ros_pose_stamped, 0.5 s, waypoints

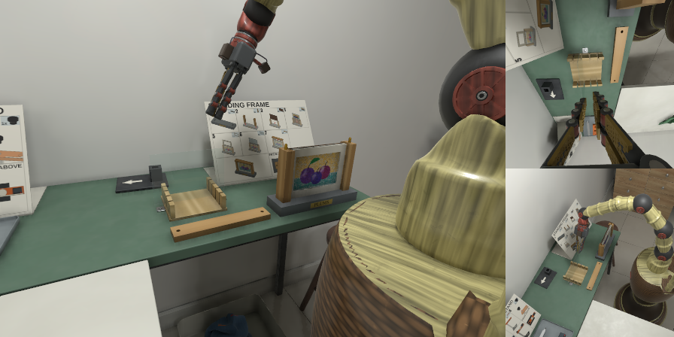R 615 -43 1053, 12 45 -89, -94 33 3, 14. Base. Camera 16 414 1163, 66 -67 -35, -71 -71 3
pose: {position: {x: 0.6149, y: -0.0429, z: 1.0533}, orientation: {x: -0.560, y: 0.794, z: 0.151, w: 0.184}}
gripper: {position: 0.0140}
base: {forward: 0.0000, left: 0.0000, turn_left: 0.000}

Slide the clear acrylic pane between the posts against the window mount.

pose: {position: {x: 0.6616, y: 0.0082, z: 0.9935}, orientation: {x: -0.555, y: 0.796, z: 0.153, w: 0.188}}
base: {forward: 0.0003, left: 0.0000, turn_left: 0.000}
